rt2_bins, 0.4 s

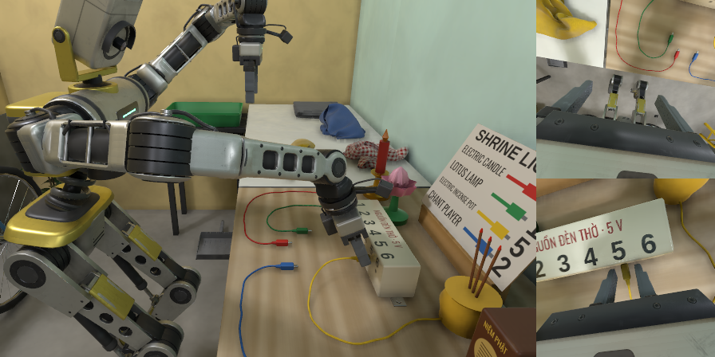R 635 -211 52, 42 3 -91, 6 -100 0, 32. L 393 95 308, 0 0 -100, 0 -100 0, 110. Base. Camera 463 -799 478, -3 91 -41, 100 4 1

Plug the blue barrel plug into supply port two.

0 105 128 145 128 128 128 182 128 128 128 128 128 128 0 128 128 128
